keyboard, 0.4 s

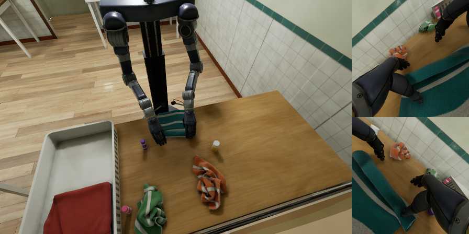R -103 896 505, 18 96 -23, 40 -28 -87, 92, tips 13 -1 126, 21 106 124, 4 107 126, -13 107 121, -28 104 102. L 62 901 550, -4 95 -30, -9 30 95, 96, tips 19 8 123, 21 -106 124, 4 -106 125, -12 -107 122, -28 -104 102. Base. Camera 1733, -1 80 59, 100 1 0

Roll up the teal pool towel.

R> d1 r15 w2 i4 e4 z3 thumb 2 -9 -1 L> d2 r17 s2 i4 j2 x1 thumb 1 3 0
